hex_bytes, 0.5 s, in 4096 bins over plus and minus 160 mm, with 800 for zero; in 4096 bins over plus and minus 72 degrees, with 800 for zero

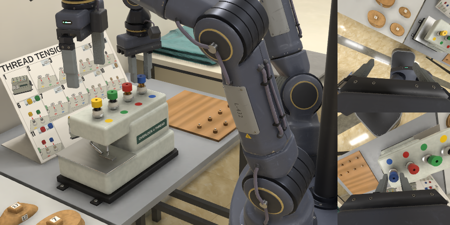R -93 566 1406, -1 100 0, -81 -1 -58, 33. L -166 378 982, 0 100 0, 28 0 96, 110. Base. Camera 808, -1 43 90, 100 3 0

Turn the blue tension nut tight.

8088018078047FE800D38800800800800800800000800800800
